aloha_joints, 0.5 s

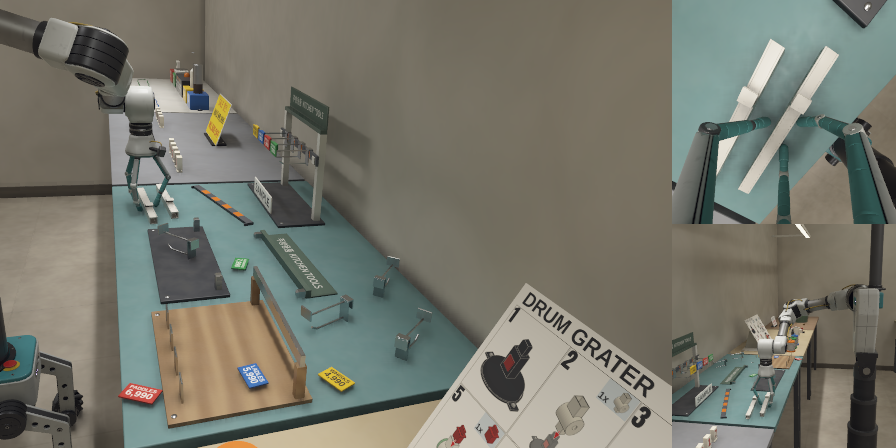R joints 79 27 -114 110 69 -68 -94, 471 -27 13, 1 0 -100, -100 -8 0, 46, tips 0 -30 199, 25 14 199, -26 14 200. Torso joints 489. Base. Camera 369 -1596 589, 38 85 -37, 92 -38 9
[1.387, 0.465, -1.982, 1.928, 1.210, -1.185, -1.646, 0.26, 0.000, -0.030, 0.199, 0.025, 0.014, 0.199, -0.026, 0.014, 0.200, 0.489, 0.000, 0.000, 0.000]

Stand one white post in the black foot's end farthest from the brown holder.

[1.386, 0.464, -1.982, 1.928, 1.209, -1.186, -1.646, 0.10, 0.000, -0.016, 0.199, 0.014, 0.008, 0.199, -0.012, 0.007, 0.199, 0.489, 0.000, 0.000, 0.000]
